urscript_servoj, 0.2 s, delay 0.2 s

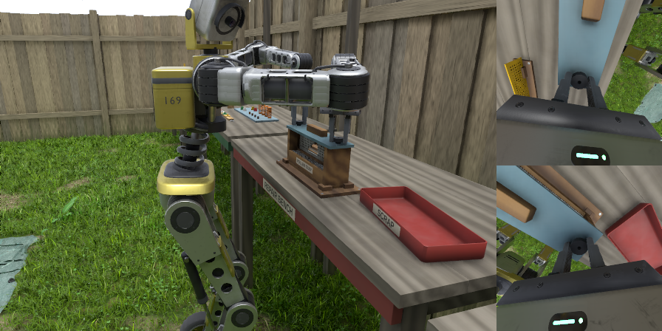R joints 89 32 -82 107 92 -97 -164, 406 -93 155, 0 0 -100, 86 -51 0, 29. L joints 110 52 -105 123 -79 84 164, 359 186 155, 0 0 -100, -100 -9 0, 29. Torso joints 436. Base. Camera 16 -1108 404, 11 95 -30, 99 -12 0
servoj([1.5603, 0.5597, -1.4361, 1.8669, 1.5987, -1.6983, -2.8672]) # right
rq_move(189) # right
servoj([1.9197, 0.9108, -1.8368, 2.1505, -1.3840, 1.4707, 2.8615]) # left
rq_move(188) # left
set_torso([0.436])
set_base([0.000, 0.000, 0.0000])

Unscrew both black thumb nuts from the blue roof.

servoj([1.5552, 0.5587, -1.4302, 1.8662, 1.5961, -1.7032, -2.4376]) # right
rq_move(163) # right
servoj([1.8905, 0.9138, -1.7989, 2.1541, -1.3933, 1.4922, 2.4293]) # left
rq_move(163) # left
set_base([0.000, 0.000, -0.0001])
